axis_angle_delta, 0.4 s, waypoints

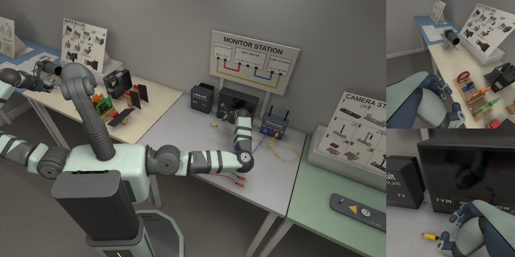R 483 -490 80, 35 61 -71, 71 -67 -22, 13, tips 14 22 90, 14 57 92, 5 36 62, -9 34 55. L 472 332 315, 44 -60 -67, -54 -77 33, 11, tips 15 -23 91, 15 -56 92, 5 -37 62, -8 -33 56. Base. Camera -449 -289 955, 70 -3 -71, -3 -100 1

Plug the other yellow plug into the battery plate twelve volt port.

right position: 0.6 2.2 -2.7; rotation: -0.75 -0.24 0.62 16.4; gripper: 1.3; thumb: 0.0 -0.1 0.0; index: 0.0 -0.1 0.0; middle: 0.0 0.0 -0.1; ring: 0.0 0.0 0.0
left position: 0.0 0.0 0.0; rotation: -0.80 0.61 0.02 0.1; gripper: 1.1; thumb: 0.0 0.0 0.0; index: 0.0 -0.1 0.0; middle: 0.0 0.1 0.0; ring: 0.0 0.0 0.0
base: 0.0 0.1 0.0
